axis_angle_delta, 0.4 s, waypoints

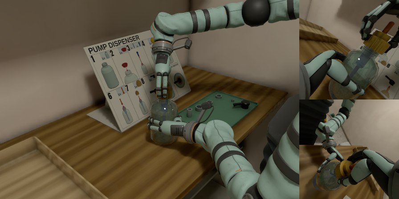R 483 52 176, -1 -1 -100, -46 89 0, 47, tips 12 6 105, 20 66 105, 5 65 105. L 479 60 79, 79 -57 -24, -58 -81 0, 81, tips 13 14 101, 18 -82 106, 4 -81 106. Base. Camera 44 629 513, 58 -68 -45, -76 -64 -2

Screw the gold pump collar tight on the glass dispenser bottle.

right position: 0.2 -0.3 -0.1; rotation: -0.01 -0.01 -1.00 42.0; gripper: 2.9; thumb: 0.1 2.1 -0.2; index: -0.1 -0.9 -0.1; middle: 0.0 -0.9 -0.2
left position: 0.0 -0.1 0.0; rotation: -0.09 0.99 0.15 0.3; gripper: 6.8; thumb: -0.1 -1.3 0.2; index: -0.1 2.0 0.2; middle: 0.0 1.1 -0.1
base: 0.0 0.0 0.0
